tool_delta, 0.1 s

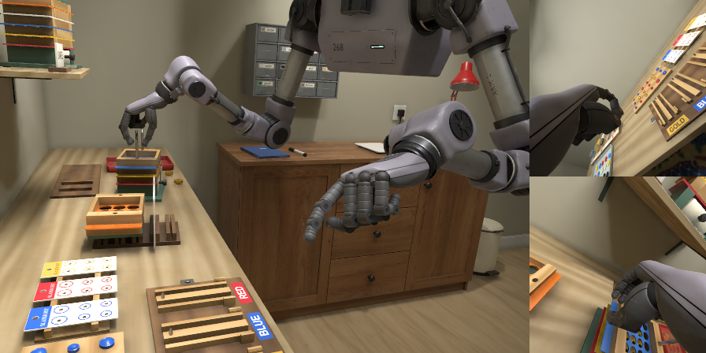R -330 211 1106, -11 99 1, -99 -11 -8, 22, tips 15 28 124, 22 65 125, 5 65 125, -11 40 66, -27 38 60. L 126 211 477, -17 85 -49, 88 36 32, 0, tips 32 -78 94, 26 -110 121, 5 -40 64, -11 -38 59, -27 -36 54. Base. Camera 396, 1 26 97, 100 -5 0

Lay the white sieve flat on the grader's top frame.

R511491516501503498501t500500500i500500500m500500500l500500500 L500500500500500500500t500500500i500501500m500500501r500500500l500500500
